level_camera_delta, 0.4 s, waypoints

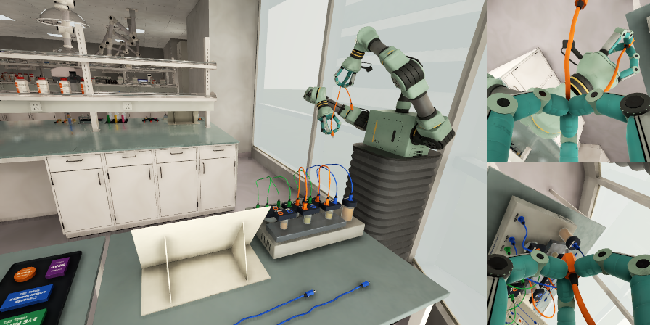R 482 257 1256, 26 82 -51, 33 -57 -75, 8, tips 0 -10 131, 12 8 132, -11 3 132. L 513 15 1311, -17 91 38, 37 42 -83, 0, tips 0 8 133, 7 -4 133, -8 -4 133. Base. Camera 658, 1 33 94, 100 -4 0

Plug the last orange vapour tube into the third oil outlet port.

R499500500500500500492t500511492i481483479m526498479 L498500500500500500511t500483485i478512478m522512478 B506395642
